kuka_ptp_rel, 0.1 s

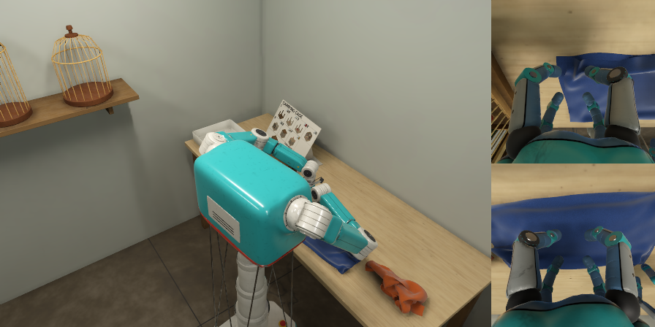R joints 42 21 -61 103 46 -99 38, 343 -71 89, 1 -1 -100, 79 62 0, 48, tips 0 -31 123, 30 0 123, 0 31 123, -31 0 123. L joints 66 25 -86 75 -107 69 14, 461 99 59, 0 0 -100, 61 -79 0, 48, tips 0 31 123, 31 0 123, 0 -31 123, -31 0 123. Torso joints 570. Base. Camera -672 -812 1353, 51 63 -59, 77 -64 -2

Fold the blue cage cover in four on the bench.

R: PTP_REL {A1 0.70, A2 -3.21, A3 -0.81, A4 -2.48, A5 -0.80, A6 -0.01, A7 0.99}
R: GRIP(47.9)
L: GRIP(48.3)
